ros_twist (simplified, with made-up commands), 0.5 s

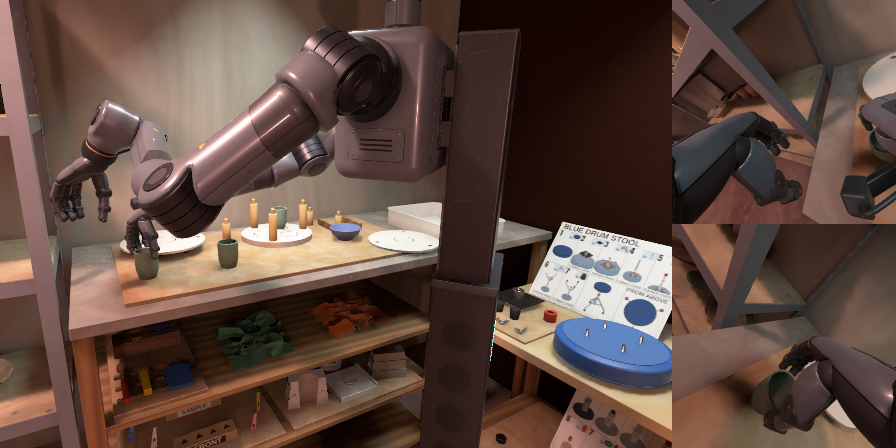R 692 55 885, -1 -1 -100, 99 -17 0, 61, tips 17 7 124, 27 84 125, 6 85 125, -16 85 121. L 666 213 1021, -1 0 -100, -98 -17 1, 49, tips 17 -14 124, 27 -80 125, 6 -80 125, -16 -80 121. Base. Camera -170 816 1240, 38 -89 -25, -92 -39 2

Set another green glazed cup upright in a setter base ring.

right_twist: {linear: {x: 0.000, y: -0.001, z: -0.021}, angular: {x: 0.00, y: 0.00, z: 0.00}}
right_gripper: {position: 0.034}
right_thumb: {thumb_x: 0.004, thumb_y: 0.051, thumb_z: -0.008}
right_index: {index_x: -0.002, index_y: -0.030, index_z: -0.004}
right_middle: {middle_x: 0.000, middle_y: -0.018, middle_z: -0.004}
right_ring: {ring_x: 0.000, ring_y: -0.012, ring_z: 0.000}
left_twist: {linear: {x: 0.000, y: 0.000, z: 0.000}, angular: {x: 0.00, y: 0.00, z: 0.00}}
left_gripper: {position: 0.049}
left_thumb: {thumb_x: 0.000, thumb_y: 0.000, thumb_z: 0.000}
left_index: {index_x: 0.000, index_y: 0.000, index_z: 0.000}
left_middle: {middle_x: 0.000, middle_y: 0.000, middle_z: 0.000}
left_ring: {ring_x: 0.000, ring_y: 0.000, ring_z: 0.000}
cmd_vel: {linear: {x: 0.000, y: 0.000}, angular: {z: 0.000}}
